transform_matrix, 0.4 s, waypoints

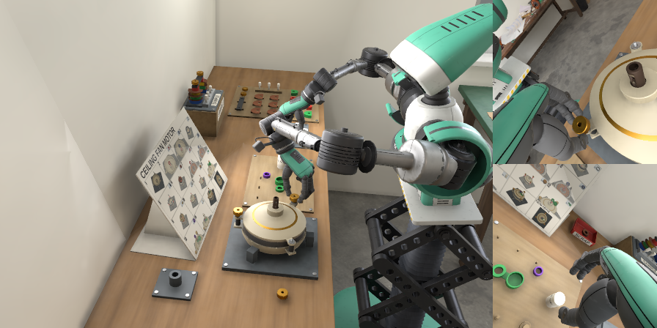R 442 -209 150, 0 1 -100, 100 1 0, 51, tips 15 14 124, 23 80 125, 6 80 125, -10 40 66, -22 39 60. L 408 91 104, 1 2 -100, 87 -49 0, 24, tips 15 -26 124, 24 -67 126, 6 -63 125, -10 -42 56, -22 -42 51. Base. Camera 456 1283 926, 7 -85 -52, -99 -10 3
right matrix: -0.008 1.000 0.001 0.442 1.000 0.008 0.007 -0.209 0.007 0.001 -1.000 0.150; gripper: 0.051; thumb: 0.015 0.014 0.124; index: 0.023 0.080 0.125; middle: 0.006 0.080 0.125; ring: -0.010 0.040 0.066; little: -0.022 0.039 0.060
left matrix: 0.491 0.871 0.013 0.408 0.871 -0.491 0.016 0.091 0.020 0.004 -1.000 0.104; gripper: 0.024; thumb: 0.015 -0.026 0.124; index: 0.024 -0.067 0.126; middle: 0.006 -0.063 0.125; ring: -0.010 -0.042 0.056; little: -0.022 -0.042 0.051
base: 0.000 0.000 0.000

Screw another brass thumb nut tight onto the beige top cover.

right matrix: -0.008 1.000 0.001 0.442 1.000 0.008 0.006 -0.209 0.006 0.001 -1.000 0.151; middle: 0.006 0.079 0.125; little: -0.022 0.039 0.059
left matrix: -0.376 0.927 0.001 0.407 0.927 0.376 0.018 0.093 0.016 0.008 -1.000 0.104; gripper: 0.035; thumb: 0.015 -0.021 0.124; index: 0.024 -0.073 0.125; middle: 0.006 -0.072 0.125; ring: -0.010 -0.040 0.062; little: -0.021 -0.039 0.057
